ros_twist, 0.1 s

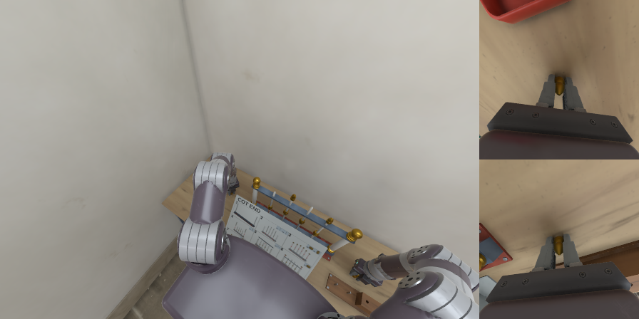R 392 -362 16, -1 0 -100, -20 -98 0, 19. L 435 386 15, 1 1 -100, 82 -57 0, 20. Base. Camera 9 43 969, 55 36 -76, 55 -84 0

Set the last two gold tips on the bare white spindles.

right_twist: {linear: {x: 0.002, y: 0.066, z: 0.100}, angular: {x: 0.00, y: 0.00, z: 0.00}}
right_gripper: {position: 0.000}
left_twist: {linear: {x: 0.001, y: -0.005, z: 0.100}, angular: {x: 0.00, y: 0.00, z: 0.00}}
left_gripper: {position: 0.000}
cmd_vel: {linear: {x: 0.000, y: 0.000}, angular: {z: 0.00}}
